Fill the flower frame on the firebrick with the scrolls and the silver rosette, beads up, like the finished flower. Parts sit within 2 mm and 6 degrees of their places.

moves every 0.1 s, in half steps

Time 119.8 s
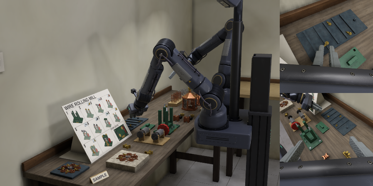C512 R552598787434561457451509587110e641518770 L483645736471570566590496544012e525539661

L502510506e494506515
Le498502505
hold
hold
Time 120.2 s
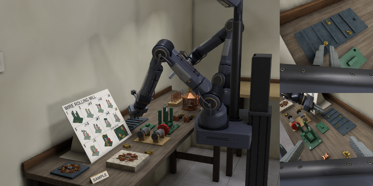C512 R553598787433561457451509587110e641518770 L483647736471570566590496544012e524540663

hold
hold
L503500497
hold
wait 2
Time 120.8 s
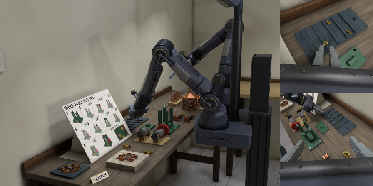C512 R553598787434561457451509587110e641518770 L484647736471570566590496544012e524540663

L494516515499500503500
L490532531498500505500
L488540540498500507500
L487538536
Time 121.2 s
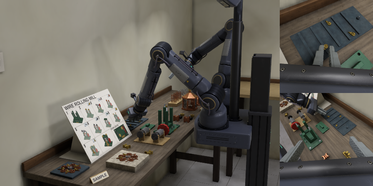C512 R552598787434561457451509587110e641518770 L481654742469570565590499544012e522543673

L489530529
L490522520
L494514513
L496508508
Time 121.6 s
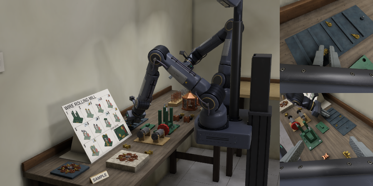C512 R552598787433561457451509587110e641518770 L479658746469570565590500544012e520548679

hold
hold
L502498499
hold
L502500499500500500497
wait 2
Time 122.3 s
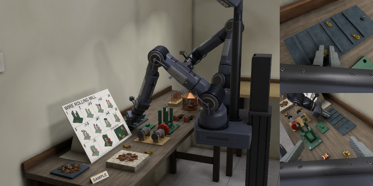C512 R553598787433561457451509587110e641518770 L479659747469570565590500544010e520548680

hold
L501498497500500500497
hold
hold
hold
